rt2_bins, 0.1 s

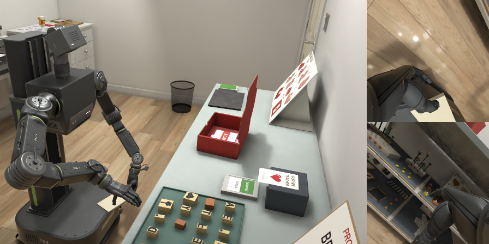R 433 -206 538, 27 2 -96, 96 6 27, 81, tips 12 -19 100, 18 97 100, 3 97 101, -11 98 98, -24 94 81. L 266 171 260, -4 -96 -26, -3 -26 97, 40, tips 13 -13 104, 20 -66 105, 5 -66 105, -8 -34 56, -18 -33 50. Base. Camera 892 -1163 1430, -22 87 -44, 96 27 5

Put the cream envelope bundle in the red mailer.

0 128 128 128 128 128 128 0 128 128 128 128 128 128 128 128 128 128 128 128 128 128 128 128 128 128 127 128 128 127 128 128 128 128 128 128 128 128 128 128 128 128 128 128 128 128 128 128
